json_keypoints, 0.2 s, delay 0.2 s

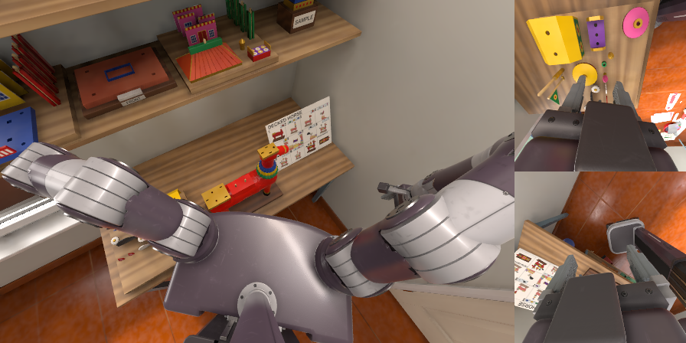R 257 -391 399, 0 -1 -100, -100 3 0, 94. L 113 468 223, 0 1 -100, -91 -40 -1, 53. Base. Camera 3 11 1048, 45 8 -89, 17 -99 0
{"right": {"points": [256.6, -390.6, 519.3, 314.0, -393.4, 399.5, 200.1, -389.5, 399.1]}, "left": {"points": [113.2, 467.2, 343.0, 80.0, 453.7, 222.8, 146.8, 483.2, 223.2]}, "base": [0.0, 0.0, 0.000]}

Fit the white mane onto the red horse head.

{"right": {"points": [256.4, -391.7, 519.1, 313.8, -394.5, 399.4, 199.8, -390.6, 398.9]}, "left": {"points": [86.6, 494.1, 309.7, 71.3, 486.8, 189.7, 101.9, 503.7, 189.8]}, "base": [-0.1, -0.1, 0.000]}
